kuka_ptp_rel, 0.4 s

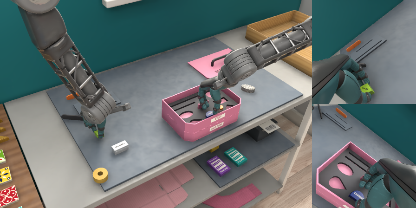R joints -45 6 -73 92 -73 -71 87, -72 98 852, -13 0 -99, 99 4 -13, 30, tips 15 23 125, 23 65 125, 7 71 125, -11 43 56. L joints -44 79 -51 102 -78 -44 150, 70 447 796, 0 -1 -100, -100 5 0, 17, tips 15 -30 124, 25 -61 125, 6 -63 125, -10 -41 58. Torso joints 532. Base. Camera -688 683 1560, 66 -40 -64, -52 -86 0

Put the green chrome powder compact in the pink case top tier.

R: PTP_REL {A1 -0.65, A2 0.25, A3 -0.35, A4 1.67, A5 -0.21, A6 -0.73, A7 -1.14}
R: GRIP(26.3)
R: SET_thumb({thumb_x -0.5, thumb_y 4.4, thumb_z 0.1})
R: SET_index({index_x 0.1, index_y 0.6, index_z 0.9})
R: SET_middle({middle_x -1.0, middle_y -8.1, middle_z -0.6})
R: SET_ring({ring_x 1.0, ring_y -3.3, ring_z 6.4})
L: PTP_REL {A1 -0.58, A2 1.32, A3 -0.09, A4 1.42, A5 0.73, A6 -0.85, A7 -0.21}
L: GRIP(2.5)
L: SET_ring({ring_x 0.0, ring_y -0.8, ring_z -1.5})
